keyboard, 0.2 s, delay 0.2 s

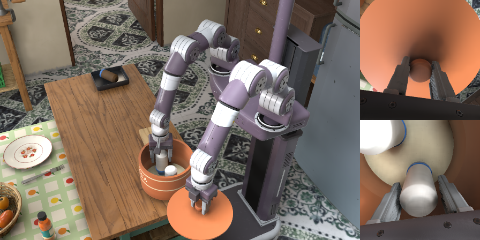R -63 1192 1116, 0 100 1, -100 0 -9, 61. L 82 1074 787, 1 100 1, 75 0 -66, 35. Base. Camera 1290, 1 66 75, 100 -1 0

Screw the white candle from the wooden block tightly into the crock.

R> q26 L> x35
